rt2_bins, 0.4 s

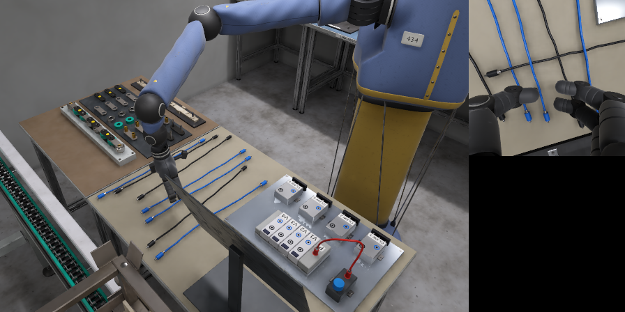R 678 -741 93, -2 13 -99, 72 69 7, 23, tips 0 -23 158, 15 22 160, -15 22 160. Base. Camera 1529 -247 1087, -73 -23 -65, -31 95 2

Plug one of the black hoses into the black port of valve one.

0 128 57 125 104 117 180 217 128 128 128 128 128 128 128 128 128 128 128 128
